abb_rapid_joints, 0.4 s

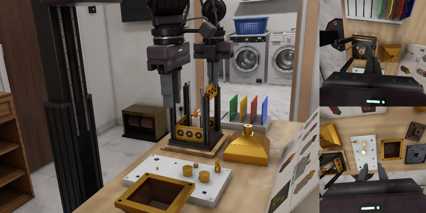R joints 88 48 -112 91 -67 -2 -46, 492 -265 206, 0 0 -100, 0 -100 0, 28. L joints 84 12 -112 78 -66 -1 67, 487 35 181, 0 0 -100, 100 0 0, 3. Torso joints 944. Base. Camera 758 -798 376, -47 83 -29, 88 47 -6
T_ROB_R: MoveAbsJ [88.1,47.8,-111.5,91.4,-66.8,-2.2,-46.4], vmax, fine, tool0;
T_ROB_R: g_MoveTo 27.7;
T_ROB_L: MoveAbsJ [84.4,12.1,-112.0,78.3,-66.2,-1.0,67.2], vmax, fine, tool0;
T_ROB_L: g_MoveTo 2.8;
Set_torso [944.3];
Set_base [0.0,0.0,0.0];

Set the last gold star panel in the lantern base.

T_ROB_R: MoveAbsJ [87.9,47.7,-111.6,91.3,-66.6,-2.2,-46.5], vmax, fine, tool0;
T_ROB_L: MoveAbsJ [77.2,7.9,-116.6,68.6,-59.0,-2.2,63.2], vmax, fine, tool0;
T_ROB_L: g_MoveTo 0.0;
Set_torso [946.0];
